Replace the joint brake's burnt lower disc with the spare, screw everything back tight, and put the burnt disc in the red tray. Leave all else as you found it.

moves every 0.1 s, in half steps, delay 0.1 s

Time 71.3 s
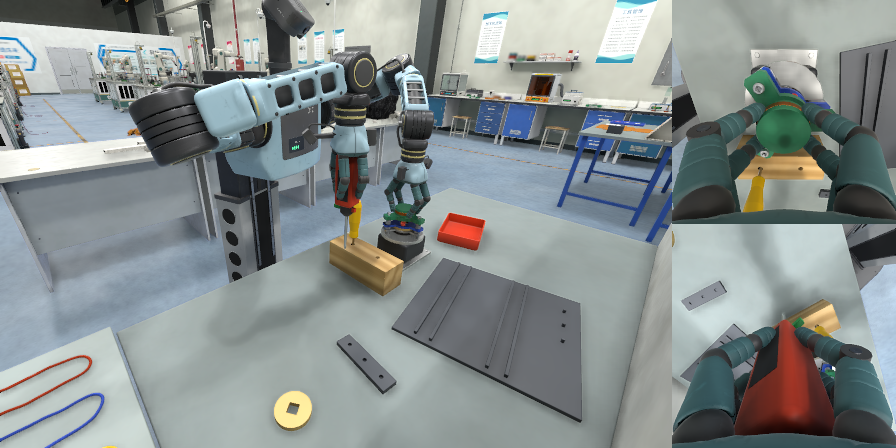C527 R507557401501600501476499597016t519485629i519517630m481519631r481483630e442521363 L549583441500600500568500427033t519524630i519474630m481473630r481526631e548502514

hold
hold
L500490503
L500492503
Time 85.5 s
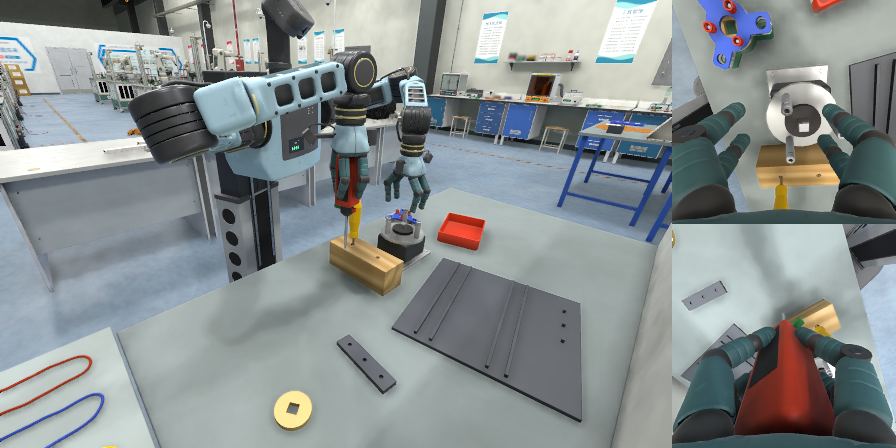C527 R507557401501600501476499597016t519485629i519517630m481519631r481483630e442520363 L549583447500600501565501424074t518545631i519455631m481455631r481545631e554510520

L496500470
L498500489
hold
hold
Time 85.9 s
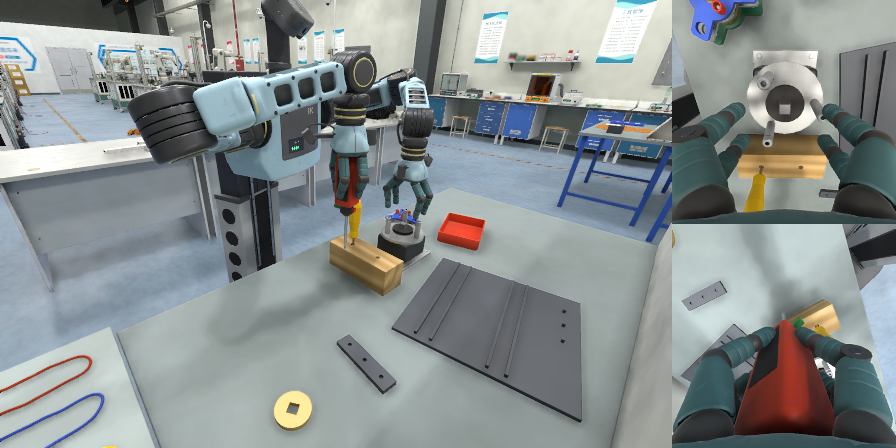C527 R507557401501600501476499597016t519485629i519517630m481519631r481483630e442520363 L549583441500600501568501427074t518545631i519455631m481455631r481545631e553511516

hold
L499508504t500495500i500506500m500504500r500495500
L499518504
L499538504t500495500m500504500
L500552503t500495500i500505500m500504500r500495500
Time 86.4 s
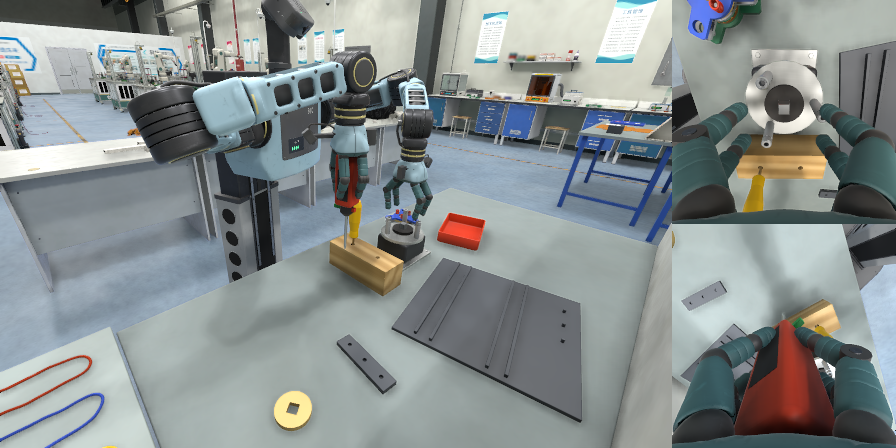C527 R507557401501600501476499597016t519485629i519517630m481519631r481483630e442520363 L549584441500600500568500427065t518541631i519459631m481458631r481541631e553512516

L499564502i500504500m500504500r500495500
L499566502498500499500m500504500
L498554503t500497500i500504500m500504500r500496500
L499538504t500493499i500511499m500510499r500490499
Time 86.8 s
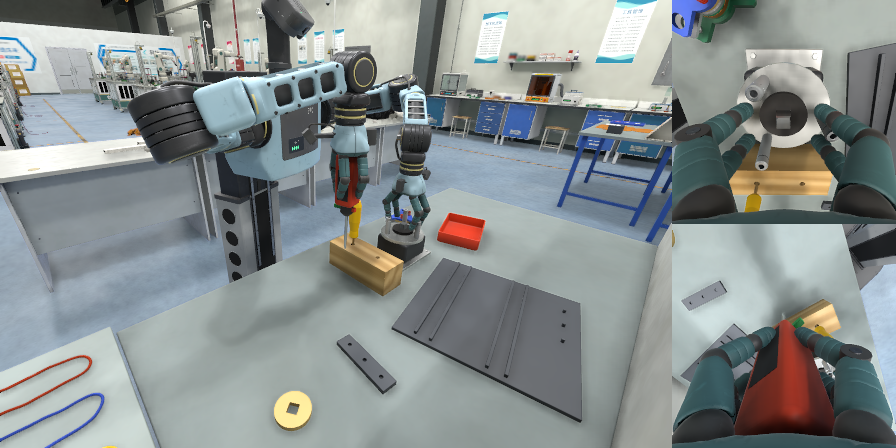C527 R507557401501600501476499597016t519485629i519517630m481519631r481483630e442520363 L549595441500600501568500427057t518537631i519463631m481462631r481537631e554517514

L499520504t501500500i500501500m500501500r500499500
Li500498500m500499500r500502500
hold
L498502503t500501500m500497500
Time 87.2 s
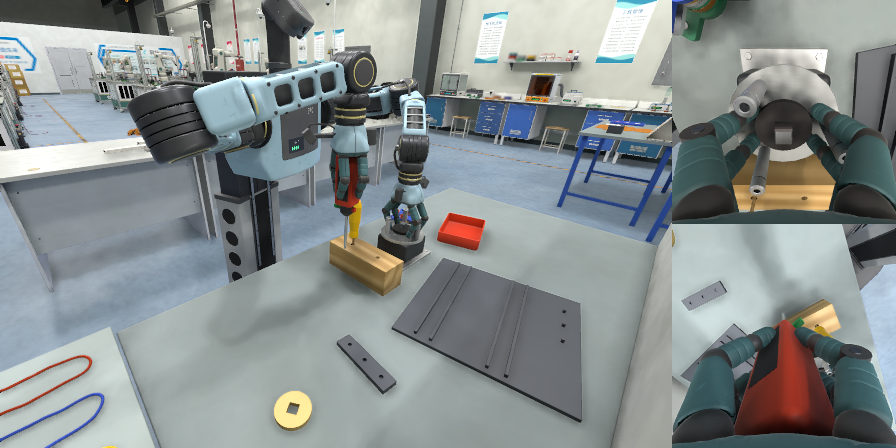C527 R507557401501600501475499597016t519485629i519517630m481519631r481483630e442520363 L549598441500600500568500427053t519535631i519466631m481467631r481534631e554518514

Lm500496500e498496496
hold
Lm500496500
Lm500496500
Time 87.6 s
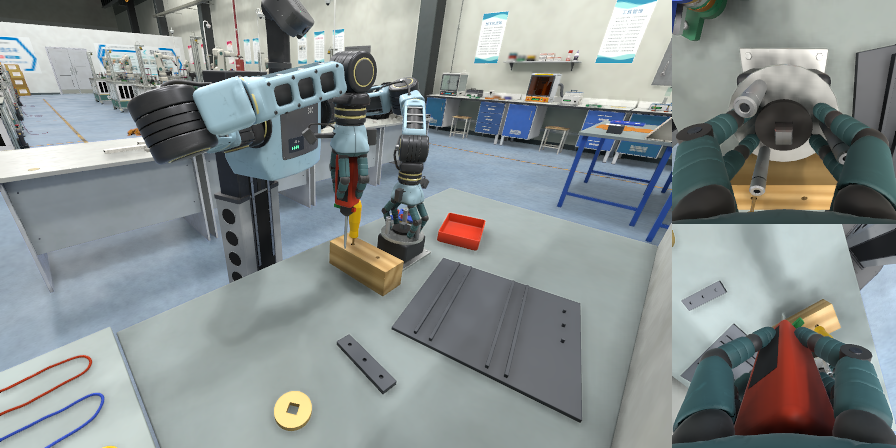C527 R507557401501600501476499597016t519485629i519517630m481519631r481483630e442520363 L549598441500600500569500427055t519536631i519465631m481465631r481536631e554517514

Lt500495500i500505500m500504500r500495500
hold
Lt500495500
Lt500495500i500505500m500505500r500495500
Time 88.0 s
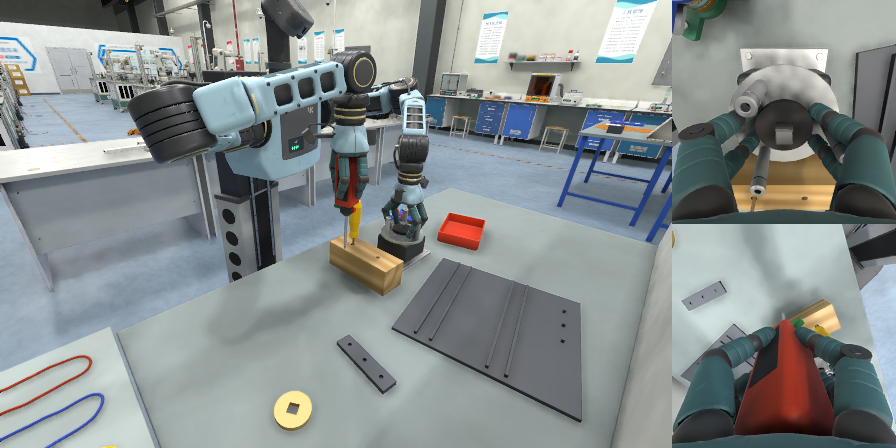C527 R507557401501600501476499597016t519485629i519517630m481519631r481483630e442520363 L549598441500600500568500427047t519531631i519468631m481467631r481533631e554517514

Lt500495500i500505500m500505500r500495500
Lt500498500r500495500
Lt500501500i500499500m500501500r500495500
Lt500499500i500501500r500499500
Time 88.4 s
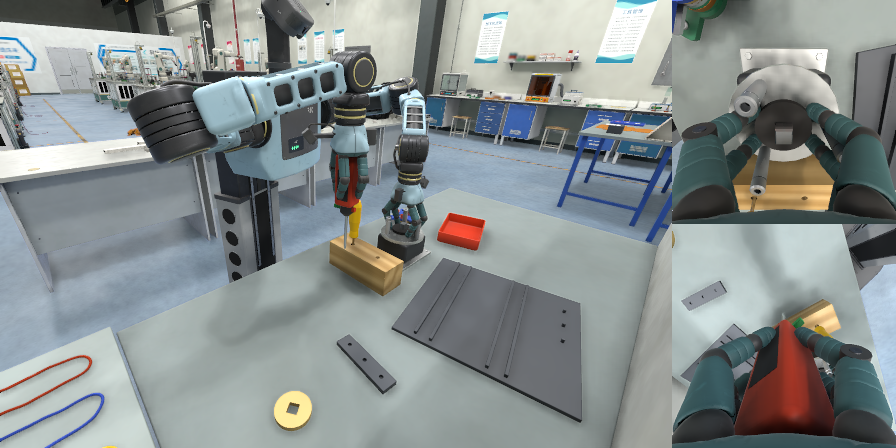C527 R507557401501600501476499597016t519485629i519517630m481519631r481483630e442520363 L549598441501600500568500427043t519529631i519470631m481469631r481530631e554517514

Lt500495499i500507499m500507499r500493499
Lt500490498i500514497m500513498r500487497
Lt500488497i500518496m500518496r500483496
hold
hold
Lr500484496
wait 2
L500498503
L500490503
L500476503
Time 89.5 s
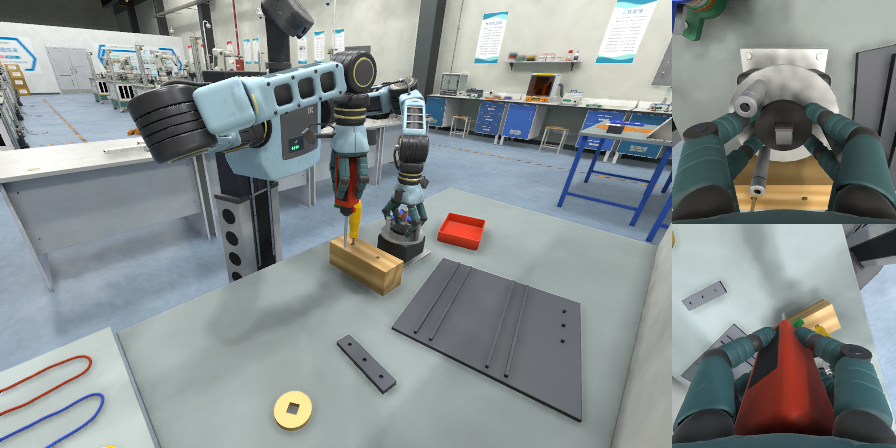C527 R507557401501600501476499597016t519485629i519517630m481519631r481483630e442520363 L549598441500600500568500427039t519527631i519471631m481471631r481528631e554517514

L498460503
L498446503
L498440503
L505436506
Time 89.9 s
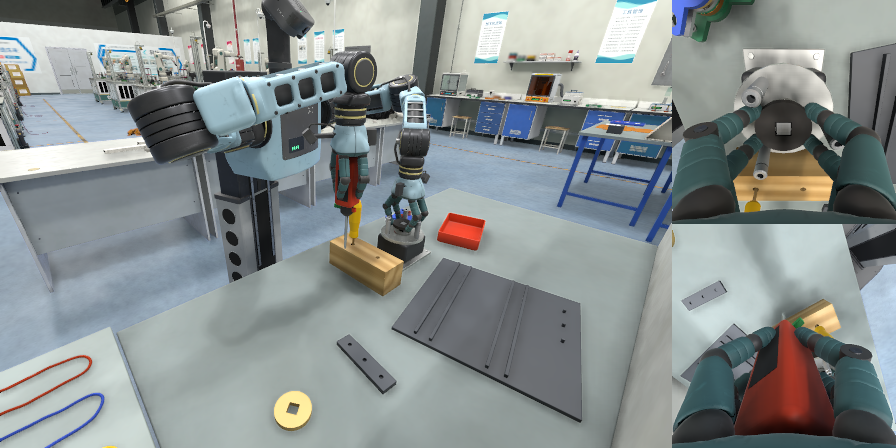C527 R507557401501600501475499597016t519485629i519517630m481519631r481483630e442520363 L549592441501600500568500427039t519527630i519471631m481471631r481528631e553514515

L518436516
L545444530
L578464548
L606484565
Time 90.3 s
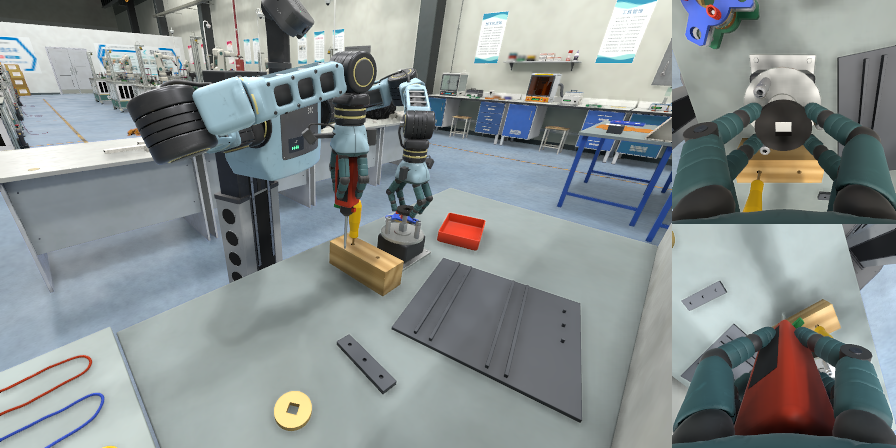C527 R507557401501600501476499597016t519485629i519517630m481519631r481483630e442520363 L553582444501600500568499427039t519527630i519471631m481471631r481528631e554511520

L621496574
L623502575
L623506575500498500500
L621510574
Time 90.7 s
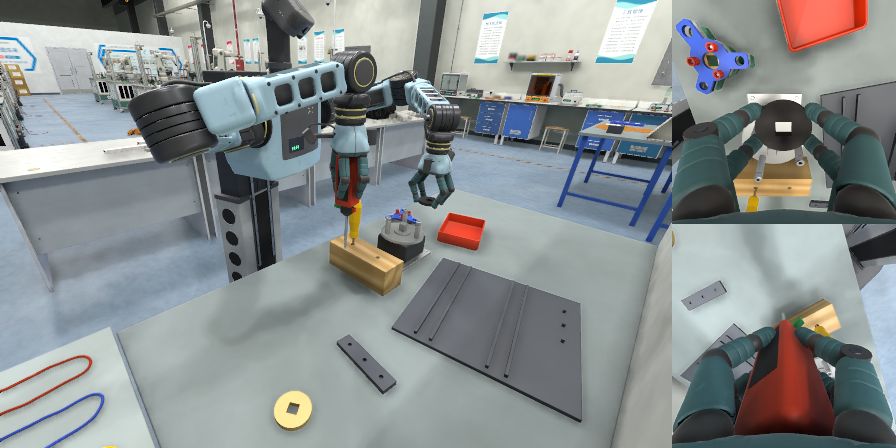C527 R507557401501600501476499597016t519485629i519517630m481519631r481483630e442520363 L573581455500600500568500427039t519527630i519471631m481471631r481528631e556513530

L623514575
L615514572e506520519
L606514565e504518508
L585512553
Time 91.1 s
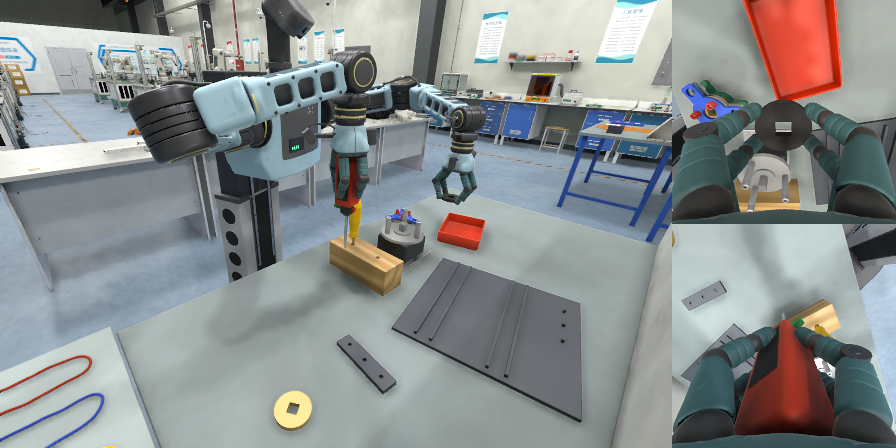C527 R507557401501600501476499597016t519485629i519517630m481519631r481483630e442520363 L593584467499600500569500428039t519527630i519471631m481471631r481528631e558517535

L561508538
L536504526
hold
hold
